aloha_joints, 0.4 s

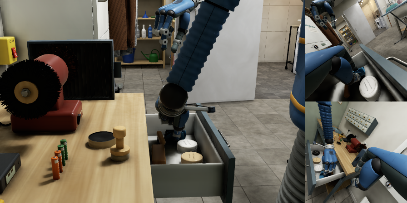R joints 153 45 6 122 -113 5 46, 627 -293 1057, 19 17 -97, 74 62 26, 18, tips 26 44 198, 28 106 200, 11 70 119, -19 65 106. L joints 101 -12 2 77 -96 58 27, 620 -71 760, -2 -36 -93, 5 93 -36, 0, tips 26 -58 198, 30 -91 201, 11 -70 114, -19 -66 101. Torso joints 293. Camera 771 1113 1241, -5 -96 -29, -100 5 0
[1.766, -0.203, 0.027, 1.346, -1.675, 1.016, 0.480, 0.00, 0.026, -0.058, 0.198, 0.030, -0.091, 0.201, 0.011, -0.070, 0.114, -0.019, -0.066, 0.101, 2.670, 0.786, 0.102, 2.122, -1.968, 0.088, 0.800, 0.12, 0.026, 0.044, 0.198, 0.028, 0.106, 0.200, 0.011, 0.070, 0.119, -0.019, 0.065, 0.106, 0.293]

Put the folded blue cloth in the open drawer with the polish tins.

[1.770, -0.206, 0.027, 1.345, -1.675, 1.016, 0.487, 0.05, 0.026, -0.051, 0.198, 0.028, -0.099, 0.200, 0.011, -0.070, 0.118, -0.019, -0.064, 0.107, 2.670, 0.786, 0.102, 2.122, -1.968, 0.088, 0.800, 0.12, 0.026, 0.044, 0.198, 0.028, 0.106, 0.200, 0.011, 0.070, 0.119, -0.019, 0.065, 0.106, 0.293]
